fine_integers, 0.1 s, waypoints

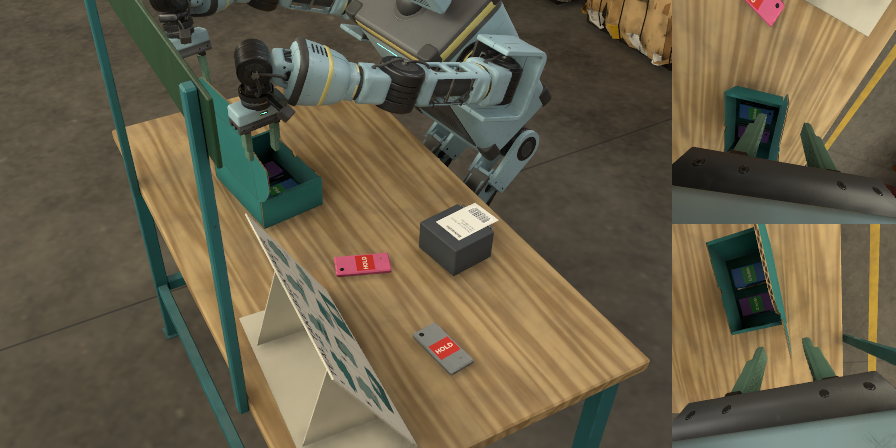R 665 -136 252, -3 25 -97, 100 1 -3, 50. L 666 186 251, -3 -7 -100, 100 0 -3, 49. Base. Camera 1251 1407 1172, -40 -65 -64, -84 55 -3
66540,-13615,25223,-20632,-20819,-2404,5022,66566,18633,25146,21977,22071,-1099,4922,0,0,0

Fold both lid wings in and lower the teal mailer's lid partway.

66428,-14170,22992,-20628,-20816,-2404,5022,66529,18590,22909,21832,22201,-1012,4922,-36,2,1
